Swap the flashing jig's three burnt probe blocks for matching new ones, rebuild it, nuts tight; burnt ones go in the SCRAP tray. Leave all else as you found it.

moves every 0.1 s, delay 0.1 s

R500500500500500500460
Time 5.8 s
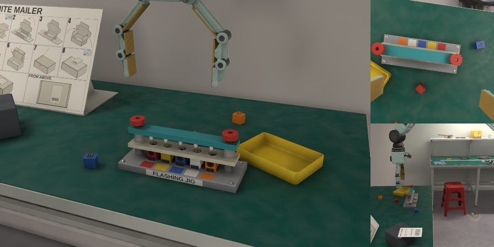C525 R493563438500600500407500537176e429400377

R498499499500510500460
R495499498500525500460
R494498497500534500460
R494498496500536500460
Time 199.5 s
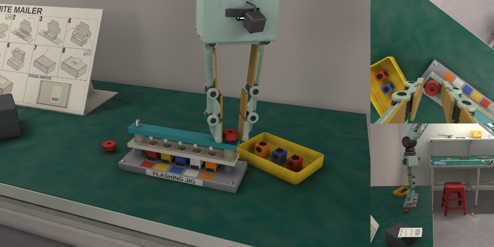C525 R520576411500600500404500473036e449410364

R500500500500460500500
R500500500500461500500
R500500500500461500500
R500500500500461500500
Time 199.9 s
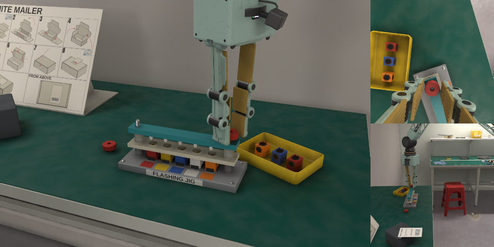C525 R520576411500600500431500428036e449410364

R500500500500461500500
R500500500500460500500
R500500500500460500500
R500500500500461500500
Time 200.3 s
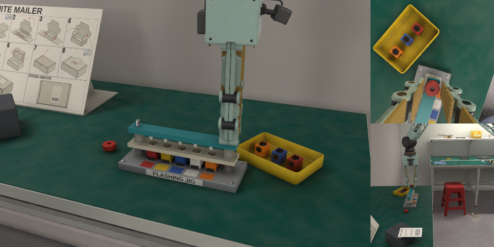C525 R520576411500600500485500401036e449410364

R500500500500461500500
R500500500500465500500
R500500500500479500500
hold
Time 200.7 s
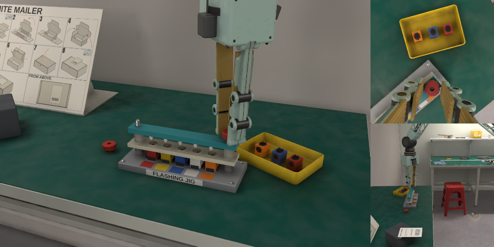C525 R520576411500600500538500407036e449410364

hold
R500500500500501500481
hold
R500500500500505500500
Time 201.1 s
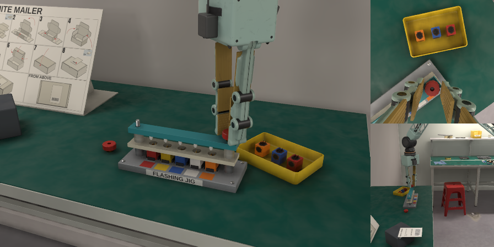C525 R520576411500600500540500408036e449410364

R500500500500519500500
R500500500501533500500
R500500500500540500500
R500500500500541500500
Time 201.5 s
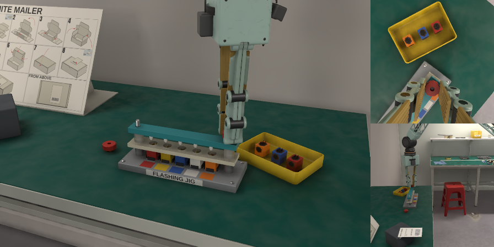C525 R520576411500600500506500400028e449410364

R500500500501541500500
R500500500500541500500
R500500500500541500500
R500500500500541500500
